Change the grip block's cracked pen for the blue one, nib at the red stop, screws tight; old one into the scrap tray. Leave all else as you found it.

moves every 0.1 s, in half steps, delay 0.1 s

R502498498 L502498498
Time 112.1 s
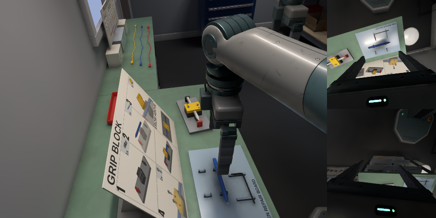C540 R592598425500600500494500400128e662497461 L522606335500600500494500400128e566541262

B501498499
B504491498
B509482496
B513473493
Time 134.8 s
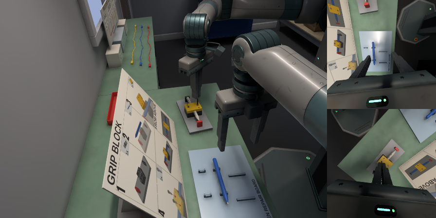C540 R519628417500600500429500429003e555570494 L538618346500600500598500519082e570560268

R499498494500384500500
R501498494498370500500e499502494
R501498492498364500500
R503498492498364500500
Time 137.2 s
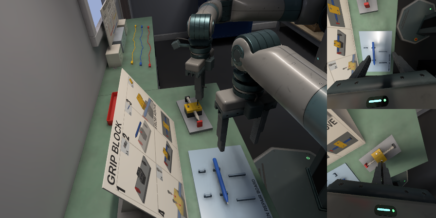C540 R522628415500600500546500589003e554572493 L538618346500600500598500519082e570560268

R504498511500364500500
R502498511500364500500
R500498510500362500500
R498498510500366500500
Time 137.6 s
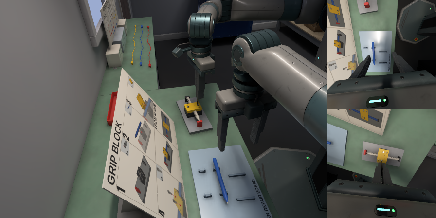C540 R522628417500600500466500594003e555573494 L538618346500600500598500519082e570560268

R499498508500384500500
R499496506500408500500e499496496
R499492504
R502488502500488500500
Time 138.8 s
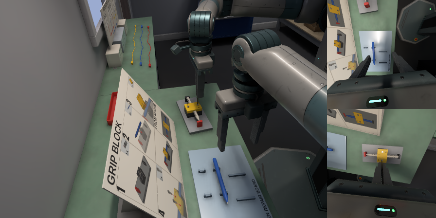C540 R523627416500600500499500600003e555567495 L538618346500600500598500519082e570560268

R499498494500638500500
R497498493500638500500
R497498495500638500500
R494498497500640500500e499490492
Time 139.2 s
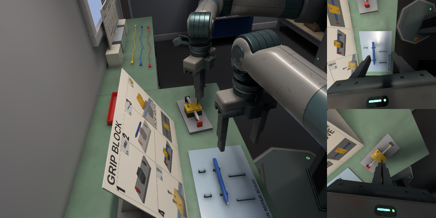C540 R522627415500600500574500567003e555565493 L538618346500600500598500519082e570560268

R494498499500640500500
R494498501500642500500
R493498503500644500500e501490496
R493496505500646500500
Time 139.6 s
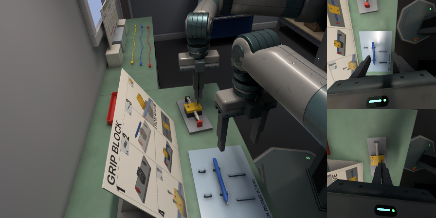C540 R520627414500600500599500488003e555563492 L538618346500600500598500519082e570560268

R495496505500646500500
R497498508500642500500e502488500
R499498508500640500500e502486500
R498498510500640500500e504482503
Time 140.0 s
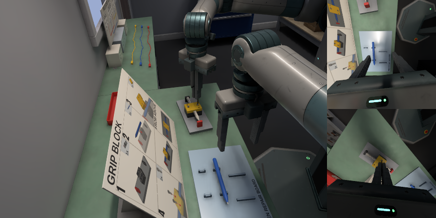C540 R519627415500600500555500416003e555561492 L538618346500600500598500519082e570560268

R500498510500640500500
R502498511500638500500
R504498511500638500500
R507498509500638500500e504482503
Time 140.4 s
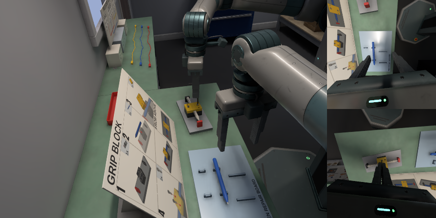C540 R519627416500600500474500404003e556558493 L538618346500600500598500519082e570560268

R507498507500634500500e503488505
R507498505500610500500e501498504
R507502505500578500500
R506506503500542500500
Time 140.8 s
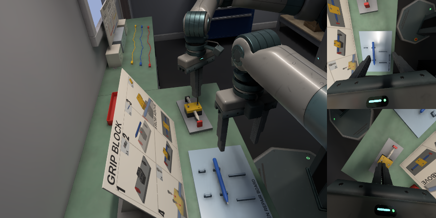C540 R520627417500600500415500447003e556556494 L538618346500600500598500519082e570560268

R504510503500518500500
hold
hold
hold
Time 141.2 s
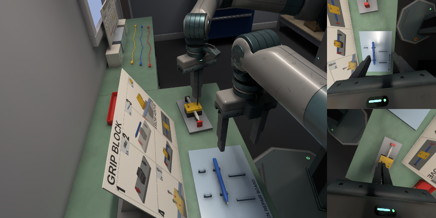C540 R520628418500600500409500459003e556557495 L538618346500600500598500519082e570560268

R502498500500474500500
R500498500500444500500
R498498498500406500500
R499498496500382500500
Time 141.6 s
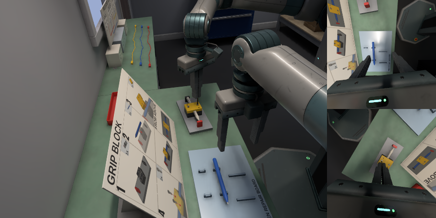C540 R519628417500600500419500441003e556558495 L538618346500600500598500519082e570560268

R499498494500368500500e496516489
R499498494500364500500
R501498492498362500500
R503498492498362500500e495516491
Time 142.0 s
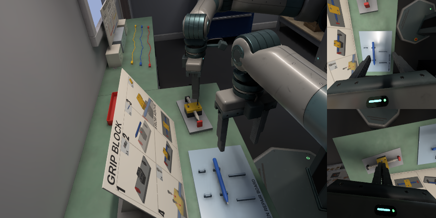C540 R519628416500600500484500401003e555560493 L538618346500600500598500519082e570560268

R505498493498360500500e497512493
R507498493500362500500
R509498495500362500500
R511498496500362500500
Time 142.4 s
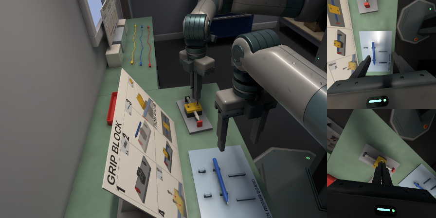C540 R519628415500600500563500423003e555562492 L538618346500600500598500519082e570560268

R512498498500360500500e498512498
R512498500500358500500e498510498
R512498502500356500500e500510502
R512498504500358500500e498514500
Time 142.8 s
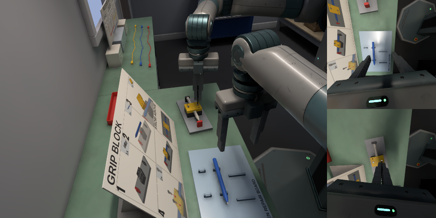C540 R521628414500600500600500497003e555564492 L538618346500600500598500519082e570560268

R511498506500360500500e498512500
R511498506500362500500e500508502
R509498508500362500500
R509498510500362500500
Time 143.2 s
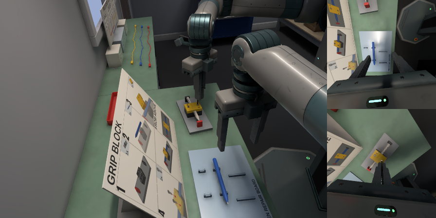C540 R522628415500600500568500573003e555566493 L538618346500600500598500519082e570560268

R507498509500360500500
R504498511500360500500
R502498511500362500500e500504502
R500498510500362500500
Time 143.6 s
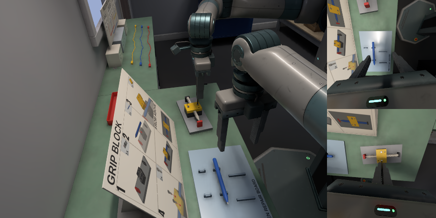C540 R522628416500600500491500600003e555568495 L538618346500600500598500519082e570560268

R499498508500364500500
R499498508500380500500
R499496506500406500500
R501492504
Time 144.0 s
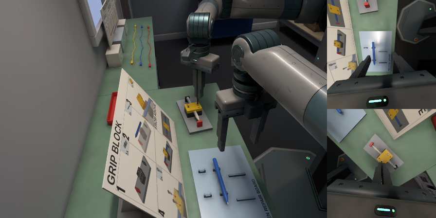C540 R522628417500600500423500564003e555569496 L538618346500600500598500519082e570560268

R502488502500488500500
R504488501500532500500
R506490499500566500500e499488494
R507496495500598500500e498488489
